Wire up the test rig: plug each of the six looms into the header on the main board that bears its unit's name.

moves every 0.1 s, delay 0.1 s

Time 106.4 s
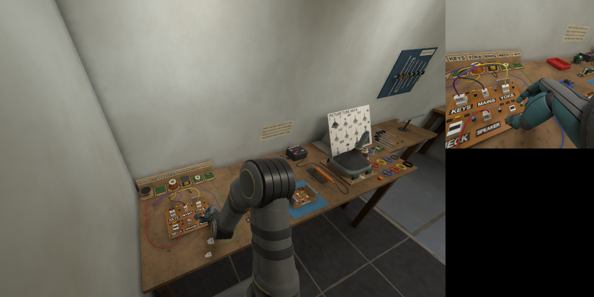C536 R480675363439577517534507594019t513518604i513561606m505537562e521566311

R531504504503475510500
R534505500503475510500
R534507490502475510500
R531510481502475510500
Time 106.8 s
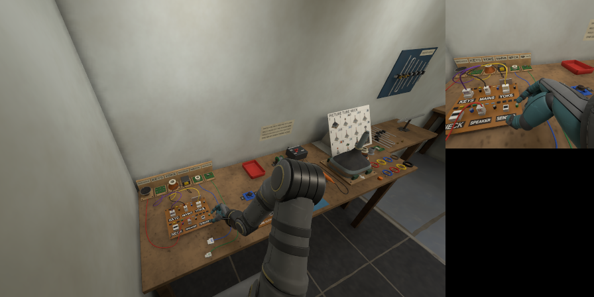C536 R489676364428570502508506600019t513518604i513561606m505537562e538570315

R525515471501475510500
R518522466501476509500
R507530468500478509500
R497535476499481507500
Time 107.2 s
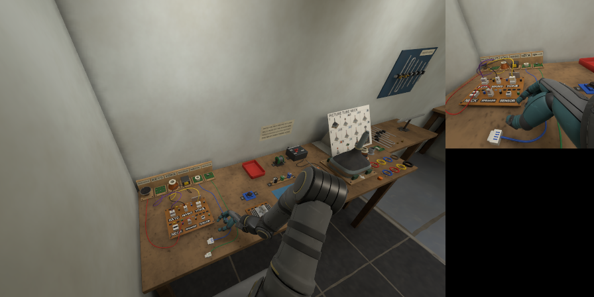C536 R497681355423562483481503598019t513518604i513561606m505537562e552578316

R494529486499487505500
hold
R498507498500497501500
hold
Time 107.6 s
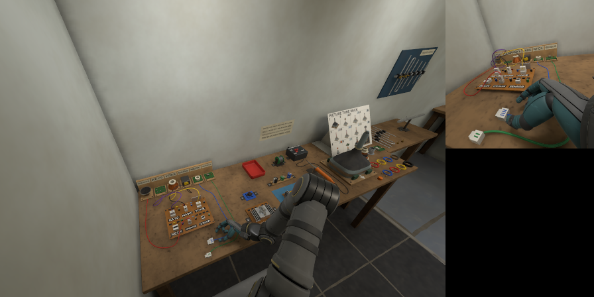C536 R496689349423557472468503595019t513518604i513561606m505537562e556589322

hold
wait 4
R499500500
hold
hold
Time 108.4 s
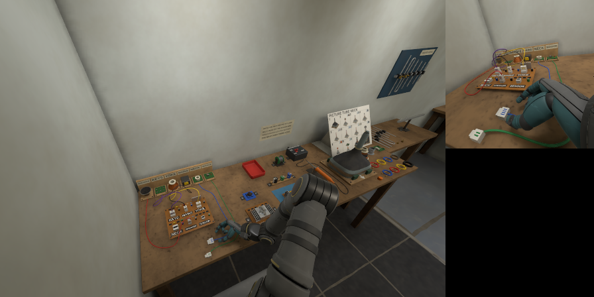C536 R496690349423557472467502594019t513518604i513561606m505537562e556590322

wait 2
R494501498
R488502496500499500500
R482505494e500507504
R482508494e500509505
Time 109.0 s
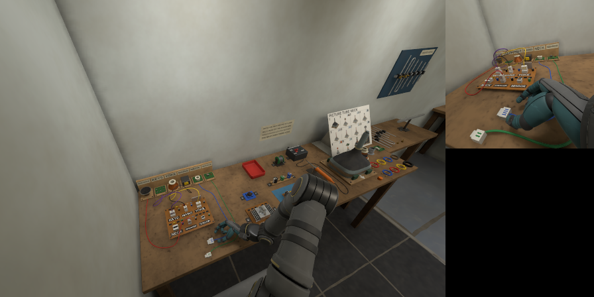C536 R494690349423557471467502594019t513518604i513561606m505537562e555590322

R487510495500499500500e502512505
R493511497
R497509499
R499506500
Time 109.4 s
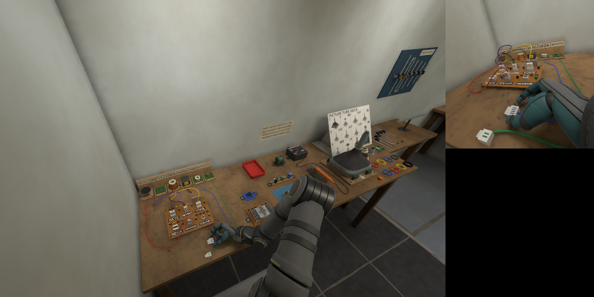C536 R490693347423557471466502594019t513518604i513561606m505537562e556593324

hold
hold
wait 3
R500501500
hold
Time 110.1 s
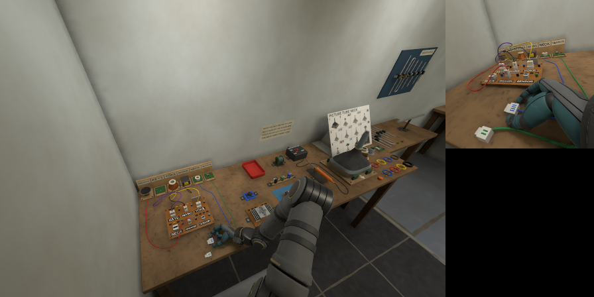C536 R489694347423557470466502594019t513518604i513561606m505537562e556595325

hold
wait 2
Rt500505500i500494500
hold
Ri500494500
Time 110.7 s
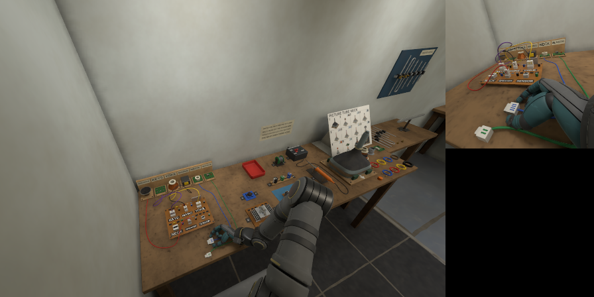C536 R489695347423557470466502594018t513519604i513560606m505537562e556595325

Rt500504500i500493500
Rt500504500i500493500
Rt500504499i500494498
Rt501510497i502489496m500500498
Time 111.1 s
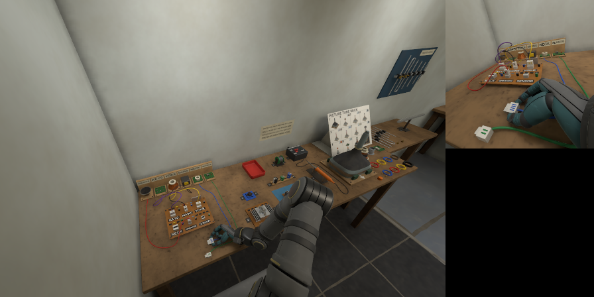C536 R489695347423557470466502594011t513522605i513555606m505537562e556595325

Rt502516495i503485494m500500497
R500495500501499499500t501513496i502489496
R500486500503498499500t501508498i501494498m500500497
R500476501508495497500t500506498i500495498m500500497
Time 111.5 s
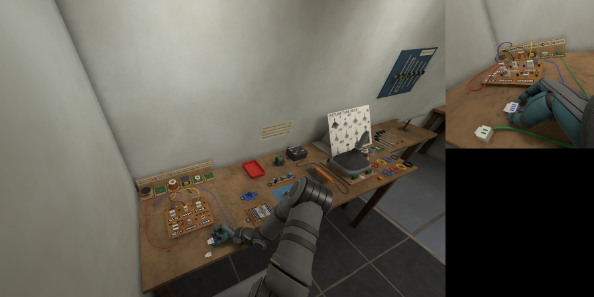C536 R489695347424557470465502594010t513523604i514553605m505537560e556595325

R501469501516489495500t500506499
R502465501524484493500m500500497
R503464501529481491500
R501464502530480490500
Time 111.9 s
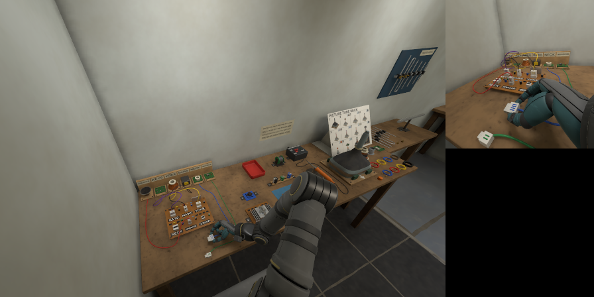C536 R490686347429565472457491590010t513523604i513554605m505537557e554586321

R495466503530480489500
R485470504530480489500
R475477504530480489500
R468483504529480488500
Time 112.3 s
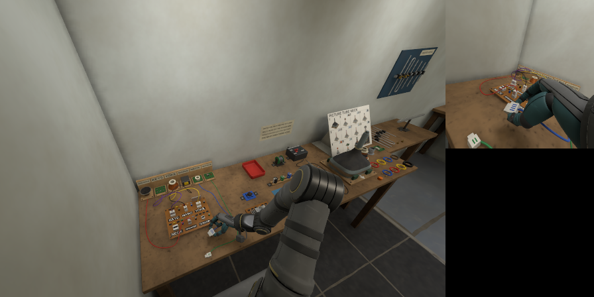C536 R489676348443580482437471572010t513523604i513554605m505537555e549575315

R464489503529479488500
R462492503529480487500
R461494503529479487500e482494500
R461495502528480487500
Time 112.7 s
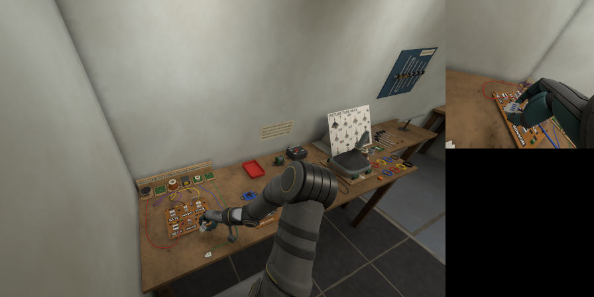C536 R479672350457590499419462544010t513523604i513554605m505537555e542570313

R461495503528479486500
R461496503528479486500t501507498m500501499
R460496503528478486500i501494499
R460499504527478486500
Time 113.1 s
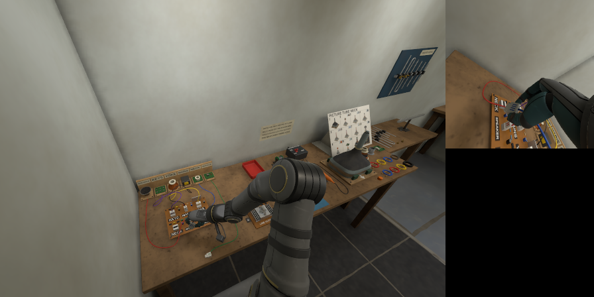C536 R467671351469593519407466512010t513523604i513554605m505537555e536568314

R460501505527478485500t501506499
R463507509526478485500t500505499
R467515511526477485500t500507499i501491498
R474524512521480487500t500507498i501493498
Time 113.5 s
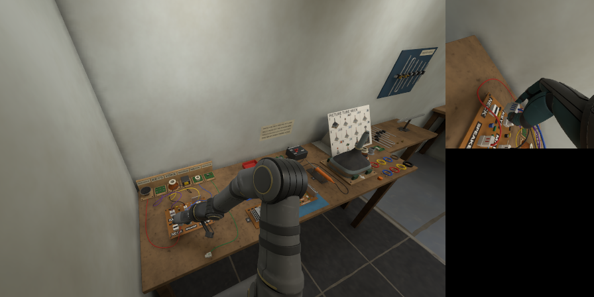C536 R455671354477589540403483481011t513523604i513555605m505538554e527569315

R482532511514487491500
R490531508t500508498i501492498m500500499
R495522505503498499500t500510497i501490497
R499511502t501511497i502488496
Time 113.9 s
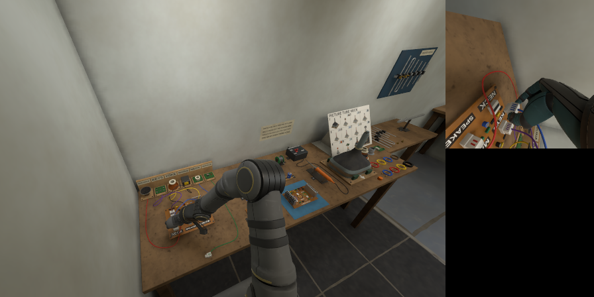C536 R448679357479583552407499463011t513523604i513554605m505538554e520575321

Rt500506498i501493498m500500499
Rt500505499i501494499
Rm500500501
Rt501506499
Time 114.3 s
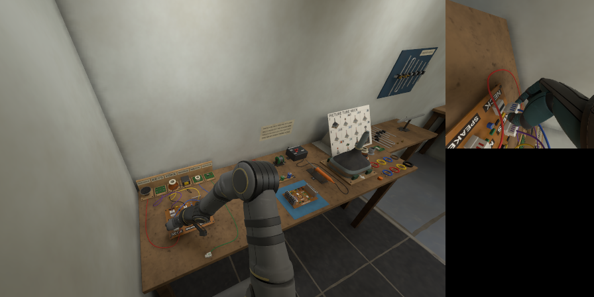C536 R448682358478582553407500462011t513523604i513554605m505538553e518577323

hold
hold
R498505502501501501500t500507499i501493498
R497509503503502502500t500508499i501492498
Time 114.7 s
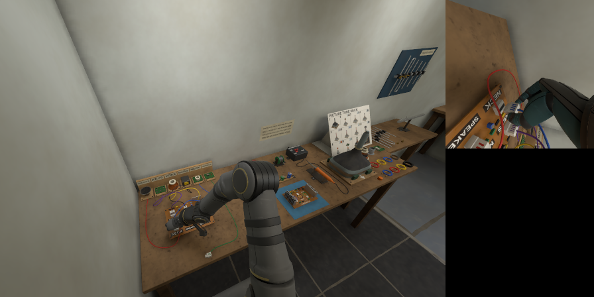C536 R448682358478582553407500462011t513523604i513554606m505538554e518577323

R497511503t500508498m500500499
R499508502502502501500i501492498
R500505501
R501503501
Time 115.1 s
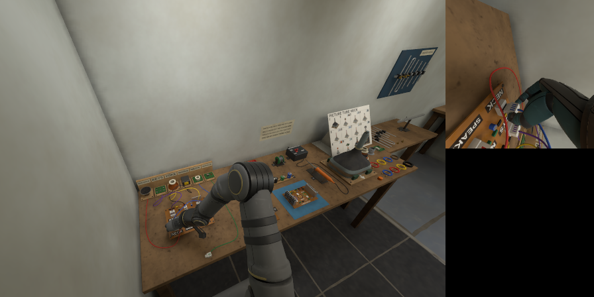C536 R447685359478580555407499464010t513523604i513554606m505538553e516579324

R500502500497500499500
R500501501494500497500
R500500500491500496500t501510498i501490497
R500500502490500496500t502511497i502488496
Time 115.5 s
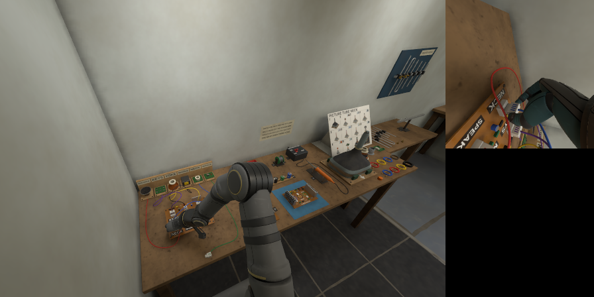C536 R447685359479582554407499464010t512523604i513554606m505538553e516579324

R500499502491500496500t502513497i502486496
R500499503492500497500t503515496i503485495
R500499503493500497500t503517495i503484494
R500500502494500497500t502515496i502485495
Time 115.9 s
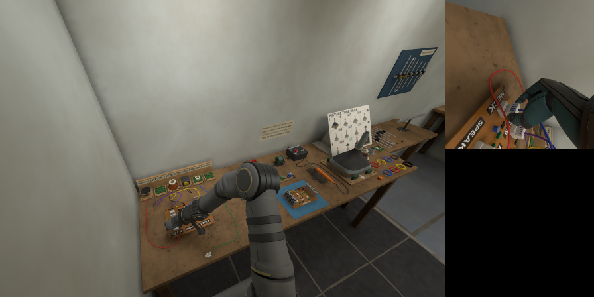C536 R446685359482588545407499464010t512523604i513554605m505538553e521582326

R500500502494500497500t502513497i501487496
R500500501494500497500t502511497i501489497
R500500501492501497500t502513496i502487496
R500500501491500497500t502515496i502485495
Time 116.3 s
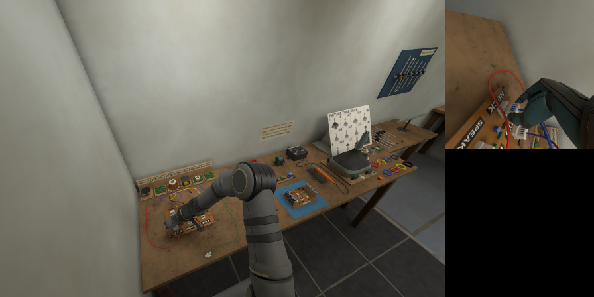C536 R447685359485591539407500464010t512523604i513554605m505538553e517580325

R500500501490500496500t503516495i503483494
R500500501489500496500t503517495
R500500502487500494500
R500500502485500494500
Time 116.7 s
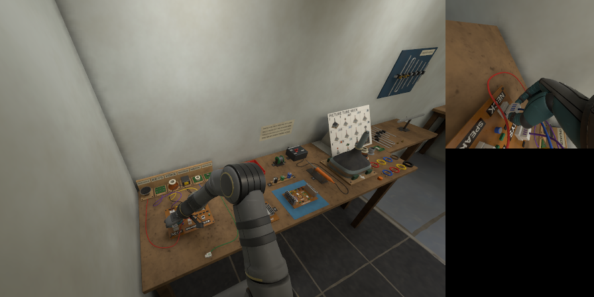C536 R447685359488595530407500464009t512524604i513554605m505538553e510579323

R500501502488500494500
R501502501
R501503500t502517495i503482494
hold
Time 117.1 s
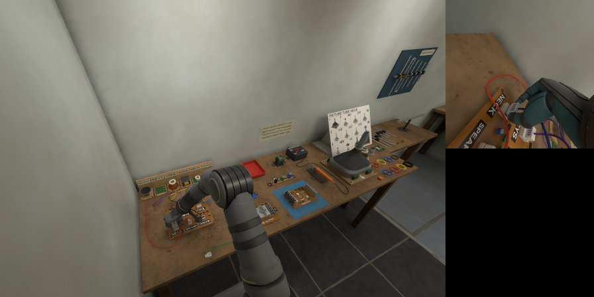C536 R447685359494598517407501464009t512524604i513554605m505538553e504580322

hold
hold
hold
hold
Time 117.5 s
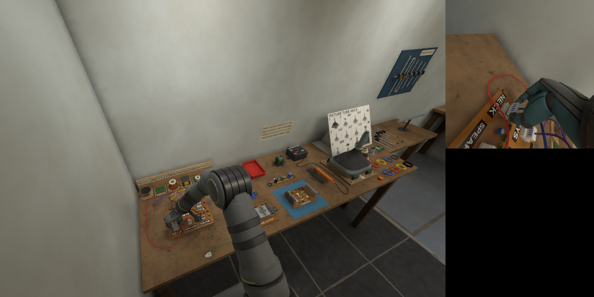C536 R447686359495598517407501464009t511524604i513554606m505538553e504580322

hold
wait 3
R502504497507501504500t504520493i504477491
R502506496512502507500t506532486i507467483
R503506497508502505500t506536481i507463478
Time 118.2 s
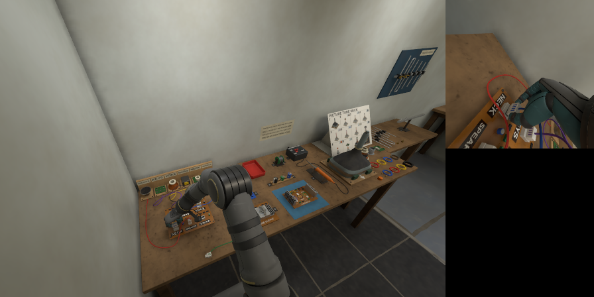C536 R447686359494598518407501465009t511524604i513554606m505538553e504580322

R501506500498501500500t507537481
R499506504489500495500
R499506505486500494500t508537481i508463478
R500507502493500497500
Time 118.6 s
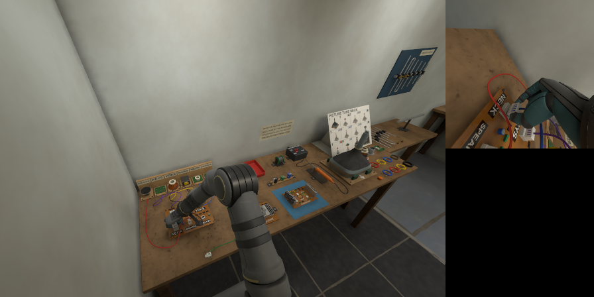C536 R446686359491597522406499466008t510525604i513553605m505538553e506580323

R501508499503500501500e507503505
R503509496511500505500
R503510496514500505500
R502510498506500502500
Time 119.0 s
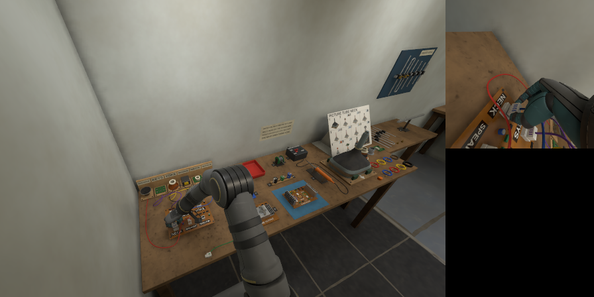C536 R446686360492598520406499466008t509525604i513553605m505538553e506581323

R501510501496500498500
R499509505487499495500
R499509506485499494500
R500509503493500497500
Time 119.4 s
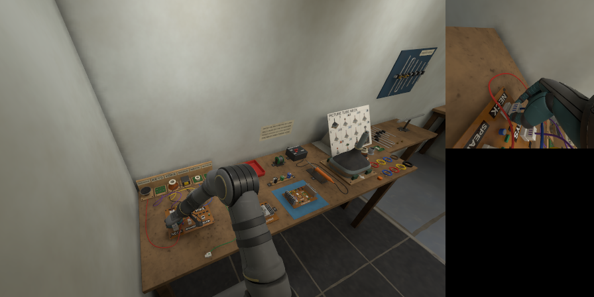C536 R446687360491597522406499466008t509525604i513553605m505538553e506581324

R502509500502500500500
R503509498506500502500
hold
hold
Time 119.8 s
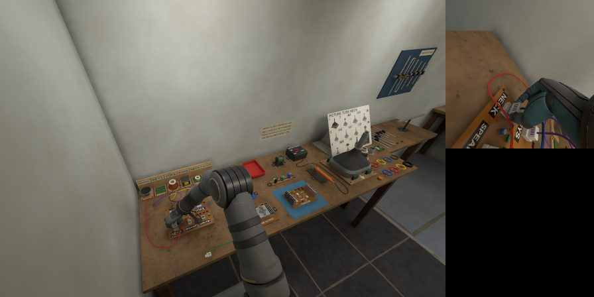C536 R446687360493598519406500466008t509525604i513553605m505538553e505581323

hold
Rt508537480i509462477
hold
hold
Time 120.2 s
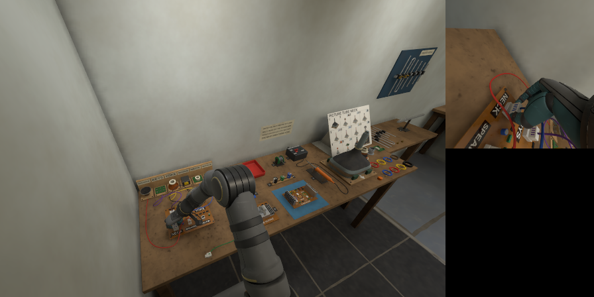C536 R447688359492598521406500466008t510525604i513553605m505538553e506581324

R501502501
R501499500
R501498500
R501497500
hold
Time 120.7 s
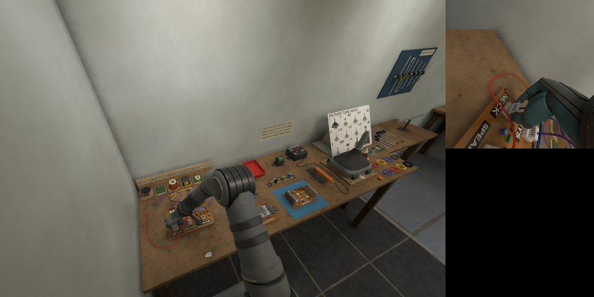C536 R447688359492598520406500466008t510525604i513553606m505538553e506581323

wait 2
R501499500t507534483i508465480
R501500500t505520493i504479491m500499503
Rt503501500i501499499m500500505
Rt503494501i500506500m500499506
Rt502493500i498506499m500500505
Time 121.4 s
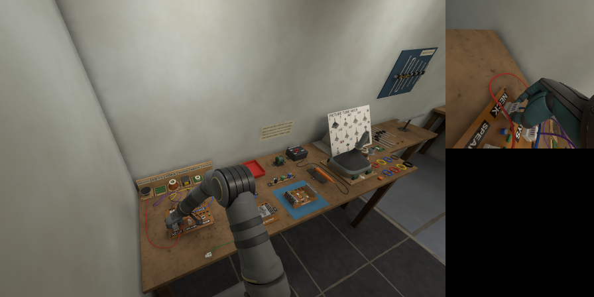C536 R447688359493598520406500466009t511525604i514555606m505537555e506581323

R500498499t502493500i499505499m500500506
R502487495t500497500i499503500m500500505
R504476489499501501500i500501500
R508468483494508503500t500501500i500499500
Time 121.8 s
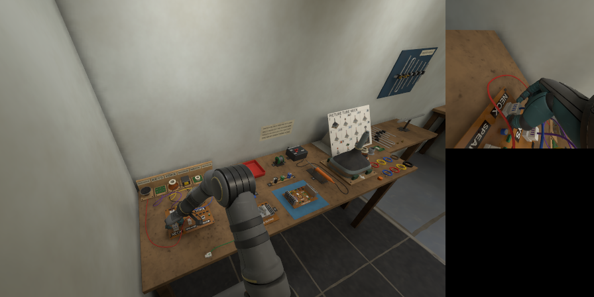C536 R447687359492598520406500466018t513518604i513561605m506537562e506580322

R511468479487515505500m499500500
R517474477481521508500i500499500m500500499
R522480477478524509500
R529488481478525509500e528488494
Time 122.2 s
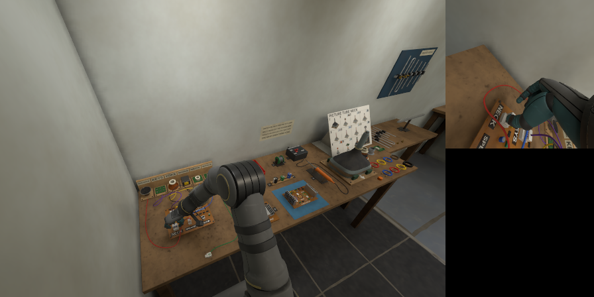C536 R450677352490599511403493478017t513519604i513560605m505536563e510572317

R534495484478525509500
R538501489478525509500
R540504491477525510500
R541506493477525510500
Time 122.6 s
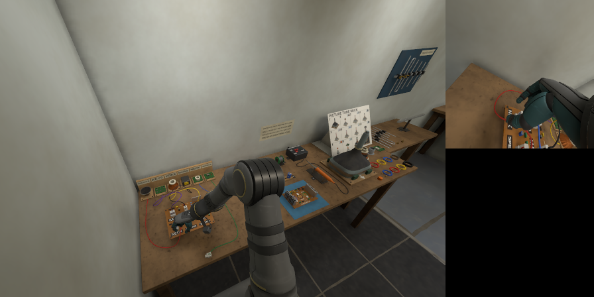C536 R459675346480598492402481509017t513519604i513560605m506536562e519569315

R541507493477525510500
R541507493478525509500
R541507493478525509500
R541507492478525509500
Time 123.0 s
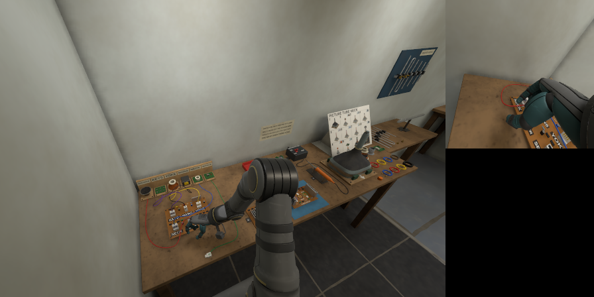C536 R472676343465590476411477540017t513519604i513560605m506536562e526570317

R541508492477525509500
R541509492477525509500
R540510492478525509500
R537515491478525509500
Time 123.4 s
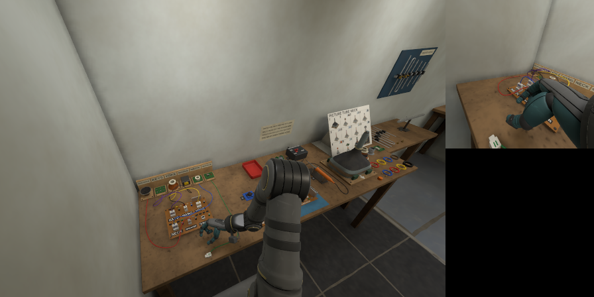C536 R484678340448579467429482568017t513519604i513560605m506536562e534573319

R532521490478525509500
R519528490480523509500
R506531491482520507500
R499524494488514505500
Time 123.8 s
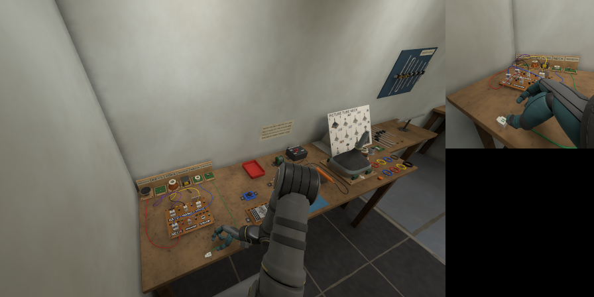C536 R494684337431564466452495587017t513519604i513560605m506536562e543580322

R497514497
R499505499
hold
hold
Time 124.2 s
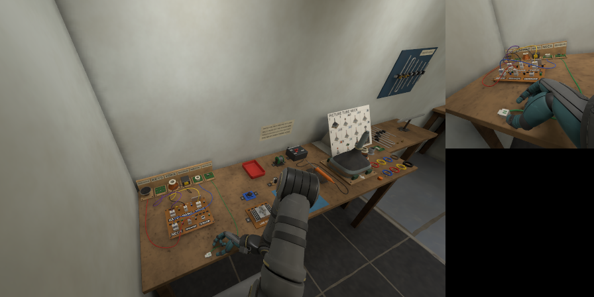C536 R493689336425558468463502593017t513519604i513560605m506536562e546587325

R500500500
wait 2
R494502498499500500500t500501500i500499500
R488504495t500509498i501491498m500500499
R483507493t500502500i500499500m499500500
R483509493t500506499i501494499
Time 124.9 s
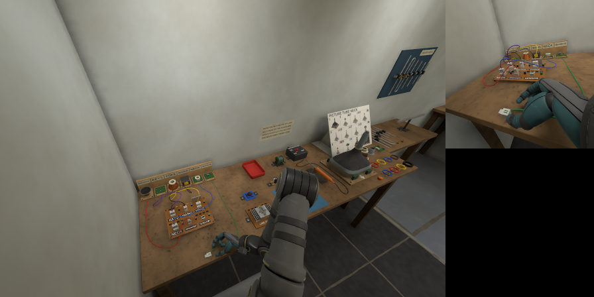C536 R492690335425558468463503593015t513520604i513558605m506536562e545587326

R488511495t502518495i503483495m500500498
R493511498t500502500i500499500m501500500
R497509499500499500500t501514496i501488496m500500499
R499507500t498489503i498511503m500500501
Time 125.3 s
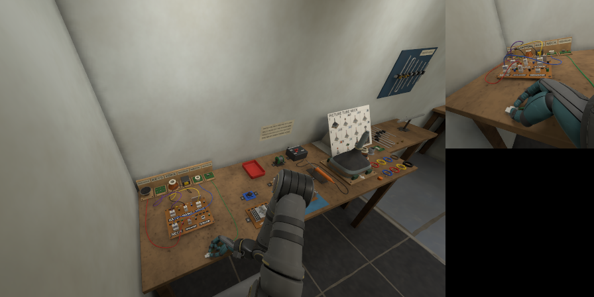C536 R488693333425557468463503593000t515532602i515547603m505536561e545591328

Rt496487503i498511503
Rt495485503i497514503
Rt493486502i499506501
Rt493492501i500499500
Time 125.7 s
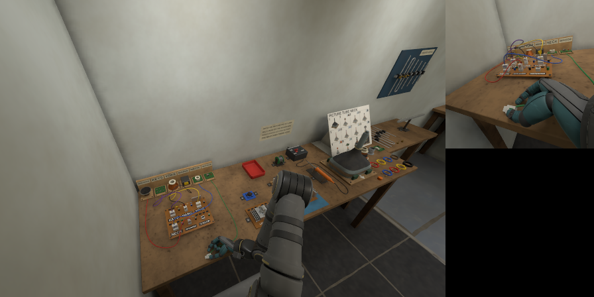C536 R488694333425557467462503592013t517522605i513558606m505536562e544592329

Rt497499500
Rt501504500i500498500
Rt502506499i500498499
Rt502505499
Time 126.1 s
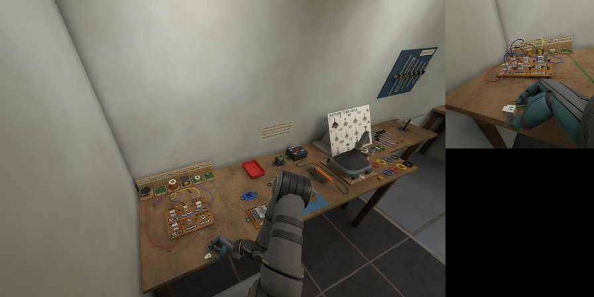C536 R488695333425557467462503592018t511516605i513558606m505536562e545592329

Ri499498499
Rt501504499i500498499
R499499500500499500500t502515496i501488497m500500499
R498498499500495500500t503526491i503478492m500500497
R497498499500494500500t503528490i503478491
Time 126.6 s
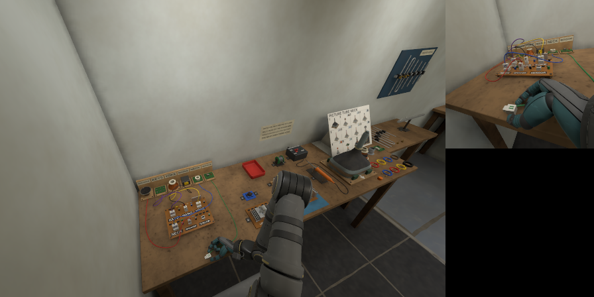C536 R487695333425557467461503592011t512520604i513551603m505536561e545592329

R497498500t501501500i499510503m500500502
R498498501500497500500i498516505m500500503
Rt504499501i492518504
Ri495509501
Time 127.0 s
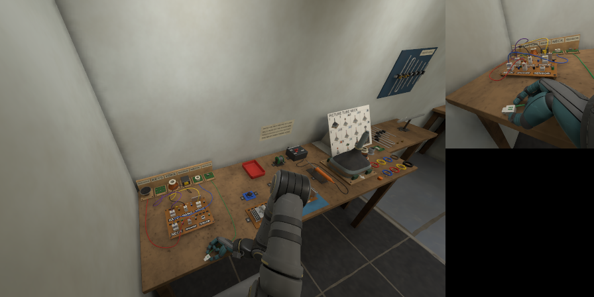C536 R487694332427557463457503590011t512523604i516556606m505536562e544592329

Rt501499500i498500499
Ri500496499
Rt499500500
hold
